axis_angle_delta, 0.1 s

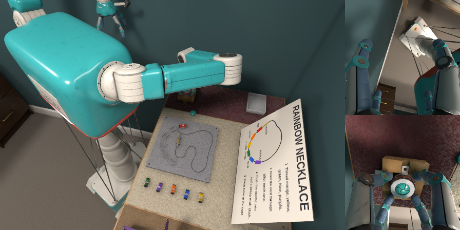R 413 -201 42, 1 0 -100, -97 24 -1, 51, tips 0 -32 123, 32 0 123, 0 32 123, -33 0 123. L 268 112 343, 0 0 -100, 0 -100 0, 126, tips 0 73 123, 73 0 123, 0 -73 123, -73 0 123. Base. Camera -220 -668 841, 45 41 -79, 64 -76 -3

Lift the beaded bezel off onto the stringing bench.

right position: 0.0 -0.1 0.0; rotation: 0.00 0.00 -1.00 23.5; gripper: 5.2; thumb: 0.0 0.0 0.0; index: 0.0 0.0 0.0; middle: 0.0 0.0 0.0; ring: 0.0 0.0 0.0
left position: 0.0 0.0 0.0
base: 0.0 0.0 0.0
